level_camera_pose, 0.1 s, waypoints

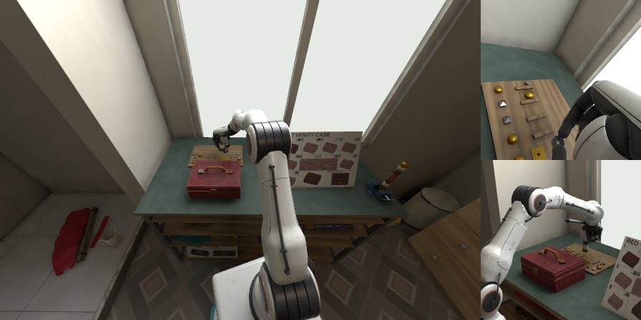R -124 635 787, -10 99 -4, -66 -3 75, 4, tips 24 48 154, 25 83 157, 9 64 92, -15 60 82, -31 59 74. Base. Camera 709, 0 68 74, 100 0 0
R469659447490599496434497575004t500500500i500500500m500500500r500500500l500500500 B500500500

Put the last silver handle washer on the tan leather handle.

R477652424490599495439498579001t501504499i501496499l501500500
